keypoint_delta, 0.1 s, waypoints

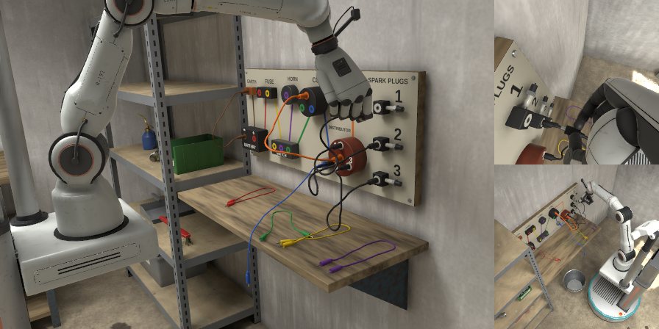R 262 198 1161, 14 79 59, 39 51 -77, 0, tips 25 50 154, 26 79 156, 9 64 89, -14 61 79, -31 60 72. Base. Camera 1315, -2 26 97, 100 7 0

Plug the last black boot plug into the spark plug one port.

R507501505502499500502499500t504525486i505478486m500499500r499500500l501499501 B500500500
